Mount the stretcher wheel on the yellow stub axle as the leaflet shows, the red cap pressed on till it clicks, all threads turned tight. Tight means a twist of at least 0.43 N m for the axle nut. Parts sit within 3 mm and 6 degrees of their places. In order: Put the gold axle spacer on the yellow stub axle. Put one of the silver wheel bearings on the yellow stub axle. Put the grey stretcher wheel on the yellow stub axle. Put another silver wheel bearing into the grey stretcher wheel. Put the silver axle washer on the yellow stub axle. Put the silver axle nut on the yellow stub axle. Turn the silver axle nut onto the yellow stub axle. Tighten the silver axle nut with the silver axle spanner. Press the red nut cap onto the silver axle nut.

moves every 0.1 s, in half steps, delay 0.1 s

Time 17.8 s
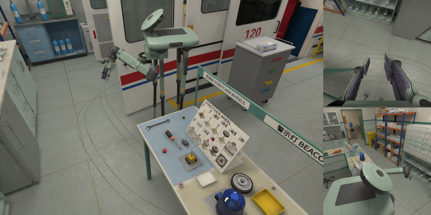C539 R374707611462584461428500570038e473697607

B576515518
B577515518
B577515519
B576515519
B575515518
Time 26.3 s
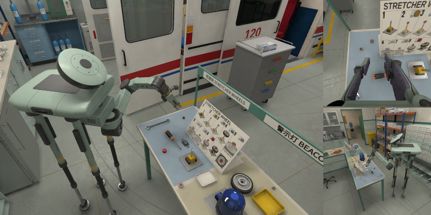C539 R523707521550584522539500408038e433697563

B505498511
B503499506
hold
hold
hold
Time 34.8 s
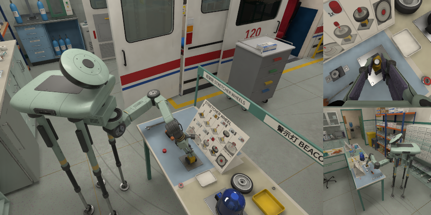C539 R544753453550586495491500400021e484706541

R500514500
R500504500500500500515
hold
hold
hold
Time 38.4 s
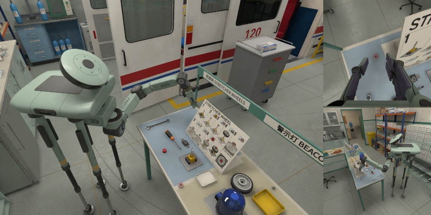C539 R559727547542591504511500401046e452708561

R529612507500494500500
R519616501500494500500
R512610499501494502500
R506588498
R504558499500498500500
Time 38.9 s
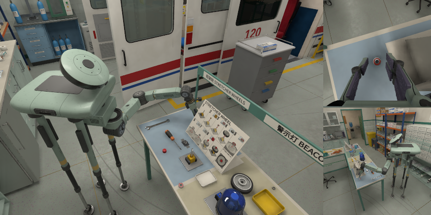C539 R565755549540591506517500401046e454722560

R500528500
hold
hold
hold
R500516500
R500532500e498522499
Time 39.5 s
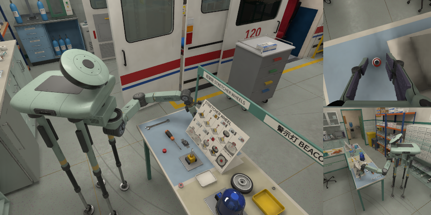C539 R565760549540591507517500401046e454726560

R500542500e497530497
R500536500
R500522500
R500512500
hold
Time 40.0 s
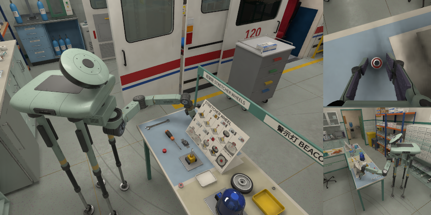C539 R565769549540591507517500401046e453731560

hold
R500502500500500500482
hold
hold
hold
hold
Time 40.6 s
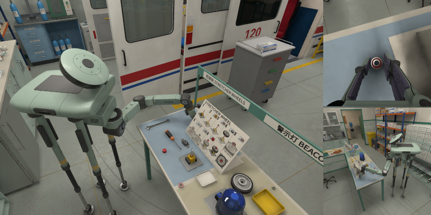C539 R565769549540591506517499401031e453731560

hold
hold
R501502502502500499496
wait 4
R500484500
R496462499
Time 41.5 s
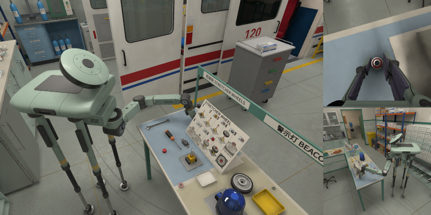C539 R565769549541591507517500401031e453731560

R475436492500502500500
R450422484498504501500
R435418474500506500500
R432420462501508502500
R433422450499508502500
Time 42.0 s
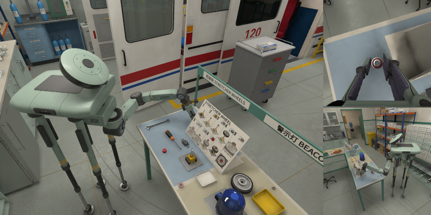C539 R556753546541591506515500401031e447724563

R434424439499508502500
R439432427498508501500
R447440417498508501500
R455450408499508502500
R463458398501508502500
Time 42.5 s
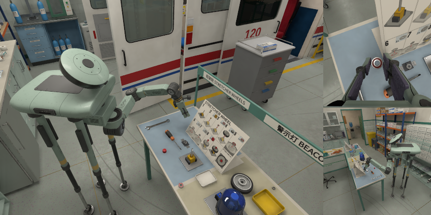C539 R540735530541591503508500400031e441716565

R473466391500508500500e540470487
R480476385498508501500e553474482
R488486385498506501500
R496494383498508501500
R503500385500508500500
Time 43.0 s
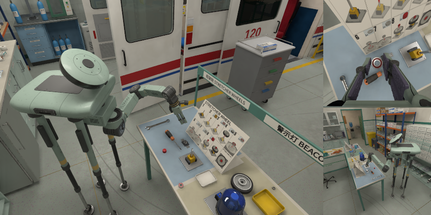C539 R533727502541591501502500400031e451707561

R509508384498508501500
R513514387498508501500
R517518386498508501500
R520522389500506500500
R522524395499506498500e579496438
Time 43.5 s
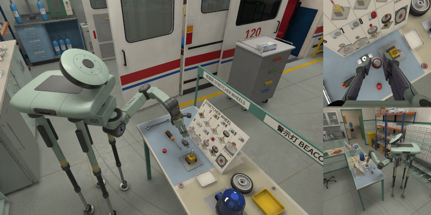C539 R536729472540592498495500400031e471700550

R520520418499506498500e559498449
R513514447e535498468
R505506474498502501500e517502485
hold
hold
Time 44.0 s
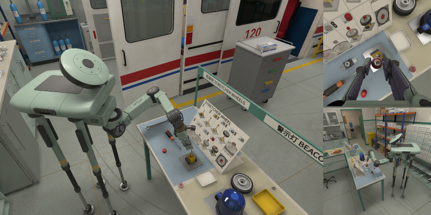C539 R540734454540591497492500400031e485699538

hold
R513500501
R527504499
R529508499
R520510499
